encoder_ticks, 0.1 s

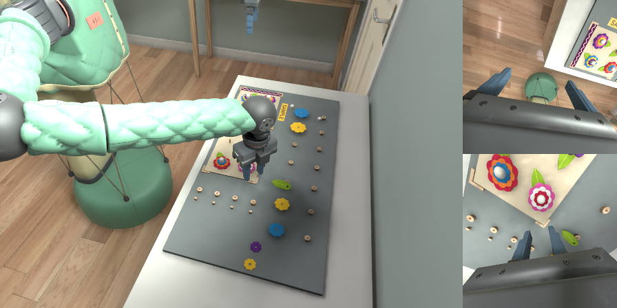R joints 104 60 -115 100 -85 76 -95, 780 -427 61, 0 0 -100, 73 68 0, 34. L joints 94 49 -84 118 -84 96 -110, 668 176 209, 0 0 -100, 0 -100 0, 110. Torso joints 581. Camera 838 -1006 739, -14 68 -72, 98 21 0
3237,2733,738,3187,1078,2912,966,34,3117,2609,1092,3395,1093,3145,791,110,581

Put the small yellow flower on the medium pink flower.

3237,2758,736,3147,1082,2917,895,34,3117,2610,1092,3395,1093,3145,791,110,581
